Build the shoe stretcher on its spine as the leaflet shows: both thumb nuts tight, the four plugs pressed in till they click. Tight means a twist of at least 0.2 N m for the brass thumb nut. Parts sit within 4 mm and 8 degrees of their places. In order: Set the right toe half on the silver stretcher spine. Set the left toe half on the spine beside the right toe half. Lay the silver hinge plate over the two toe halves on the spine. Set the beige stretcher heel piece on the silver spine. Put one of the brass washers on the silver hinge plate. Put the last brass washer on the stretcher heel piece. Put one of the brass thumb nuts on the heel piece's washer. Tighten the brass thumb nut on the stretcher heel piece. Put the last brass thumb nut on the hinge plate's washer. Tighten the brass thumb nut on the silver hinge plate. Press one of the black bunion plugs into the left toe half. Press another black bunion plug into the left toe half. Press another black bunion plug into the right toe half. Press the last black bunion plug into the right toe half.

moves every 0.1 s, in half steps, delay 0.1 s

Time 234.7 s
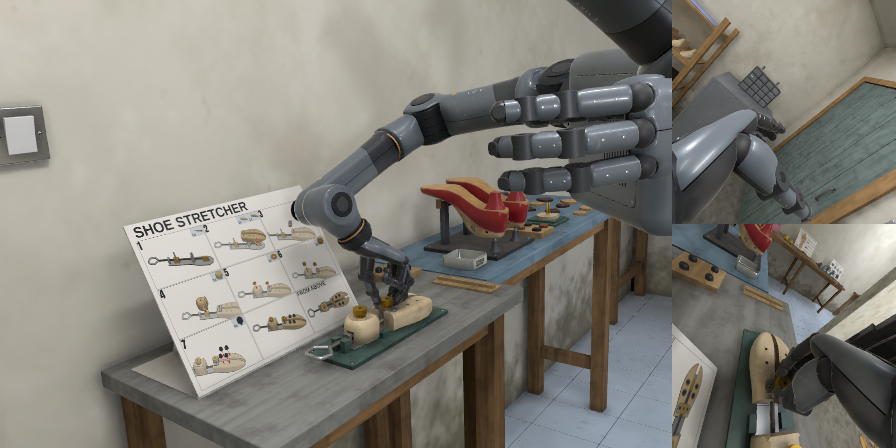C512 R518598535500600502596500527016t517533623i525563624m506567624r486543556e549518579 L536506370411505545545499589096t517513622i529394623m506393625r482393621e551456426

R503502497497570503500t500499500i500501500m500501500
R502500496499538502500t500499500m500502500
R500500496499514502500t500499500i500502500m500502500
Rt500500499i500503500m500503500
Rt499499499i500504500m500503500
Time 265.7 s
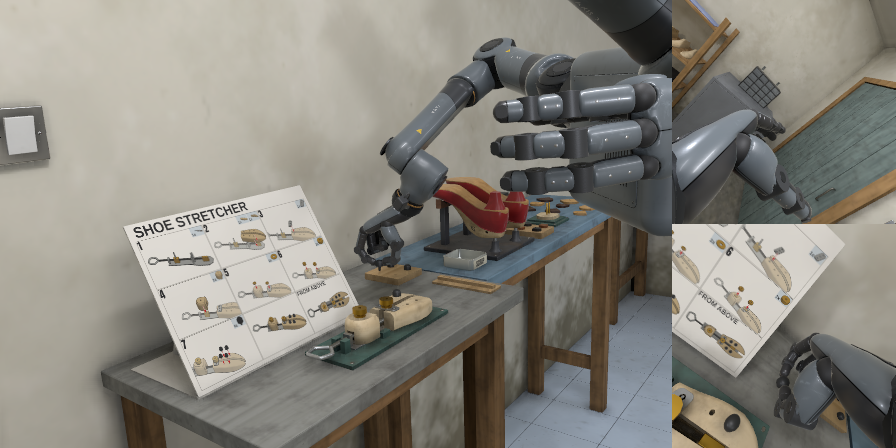C512 R519591562499600500422499562004t516531607i525559609m506545564r487542557e588493602 L536506370411505545545499589096t517513622i529394623m506393625r482393621e552456426

R510526430500506500500
R507530459500504500500
R503522482
hold
hold
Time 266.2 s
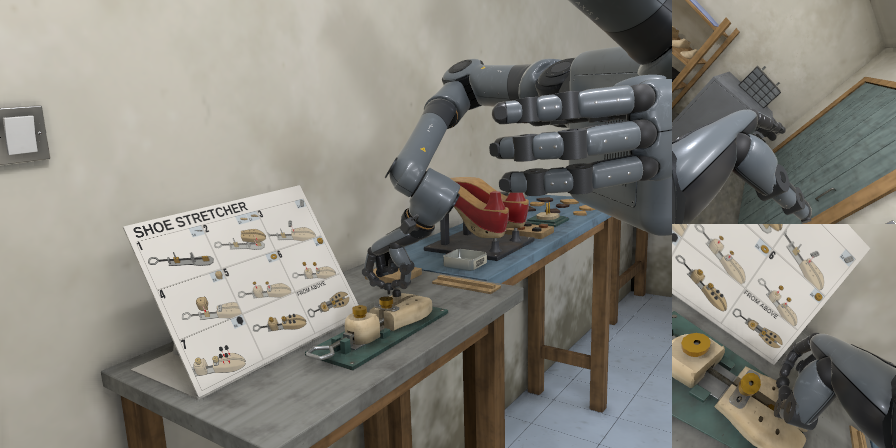C512 R521598546500600500425500566004t516531607i525559609m506545564r487542557e572502598 L536506370411505545545499589096t517513622i529394623m506393625r482393621e551455426

hold
hold
hold
hold
R502502501502500501500
R502504501506500502500
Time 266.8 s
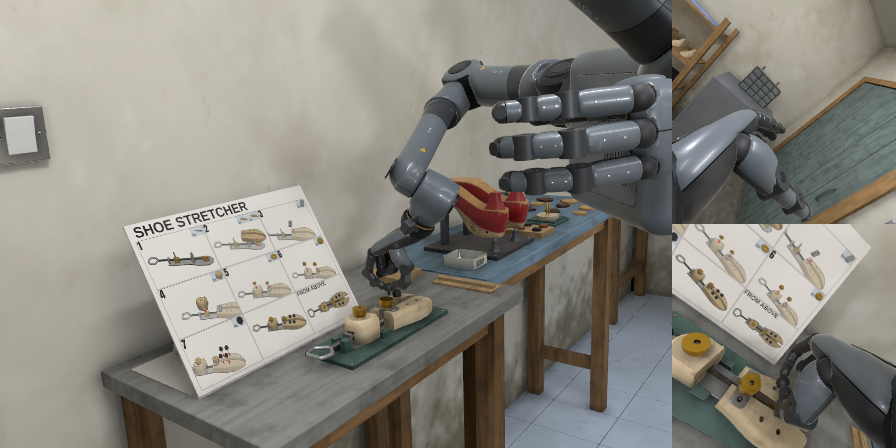C512 R521598546500600500425500566004t516531607i525559609m506545564r487542557e572502598 L536506370411505545545499589096t517513622i529394623m506393625r482393621e551455426

R500506500507498503500
R500508500
R502510501
R502510501
R500510500
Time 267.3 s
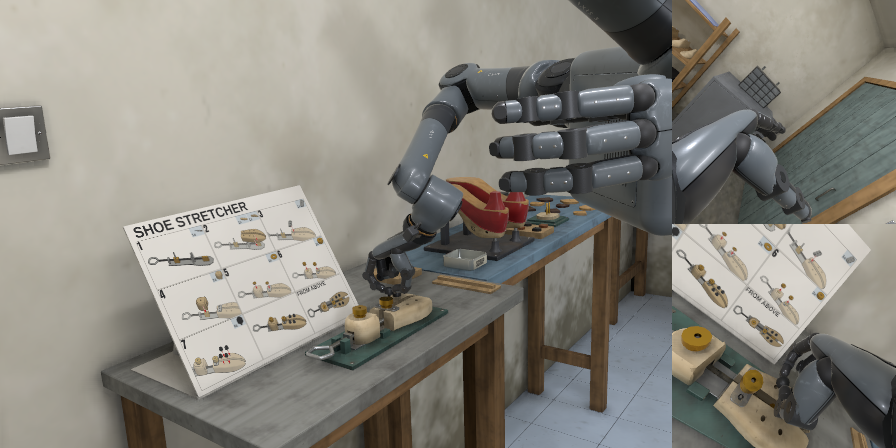C512 R522600546498600504424496565004t516531607i525559609m506545564r487542557e570504597 L536506370411505545545499589096t517513622i529394623m506393625r482393621e551455426

R500508500
R500506500
hold
R500500500
hold
